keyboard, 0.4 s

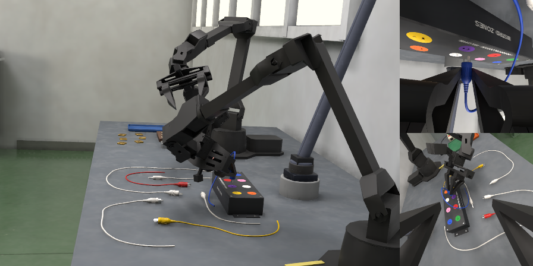R -20 183 1376, 16 56 -81, -93 36 7, 66. L 94 316 1205, 68 48 55, -62 -3 79, 13. Camera 1245, 1 19 98, 100 -6 0

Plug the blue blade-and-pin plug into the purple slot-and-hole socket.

L> f5 w1 x10
